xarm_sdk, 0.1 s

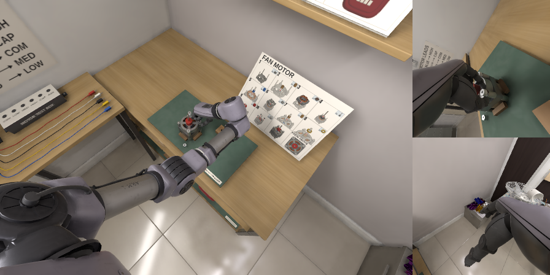R 403 -362 247, 31 13 -94, 38 -92 0, 96, tips 15 -12 123, 26 105 124, 5 106 125, -16 106 122, -40 102 103. L 516 373 102, -34 13 -93, -3 -99 -12, 9, tips 14 -29 124, 22 -63 125, 5 -43 71, -11 -40 62, -27 -38 57. Base. Head 43 63. Camera 206 43 833, 33 31 -89, 68 -73 0
right.set_servo_cartesian([402.9, -362.2, 246.6, -179.9, -19.8, 22.6])
right.set_gripper_position(850)
right.move_thumb(15.0, -12.0, 123.1)
right.move_index(25.9, 105.4, 124.4)
right.move_middle(5.0, 106.2, 125.3)
right.move_ring(-16.1, 106.2, 121.7)
right.move_little(-39.7, 102.0, 103.2)
left.set_servo_cartesian([516.3, 373.4, 102.1, -172.4, 19.9, 1.0])
left.set_gripper_position(79)
left.move_thumb(14.4, -29.2, 123.6)
left.move_index(21.9, -63.0, 125.0)
left.move_middle(5.0, -43.3, 70.7)
left.move_ring(-11.3, -39.7, 62.4)
left.move_little(-27.2, -37.9, 56.6)
base.move(0.0, 0.0, 0.0)
head.move(43.2, 63.1)

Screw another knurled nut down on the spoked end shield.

right.set_servo_cartesian([402.6, -362.1, 246.5, -179.8, -19.8, 22.6])
left.set_servo_cartesian([515.2, 374.0, 104.5, -172.3, 20.6, 15.8])
left.set_gripper_position(42)
left.move_thumb(15.4, -32.4, 124.6)
left.move_index(21.9, -59.9, 126.0)
left.move_middle(5.0, -43.5, 74.2)
left.move_ring(-11.4, -40.3, 66.0)
left.move_little(-27.2, -37.9, 58.9)
base.move(-0.1, 0.0, 0.0)
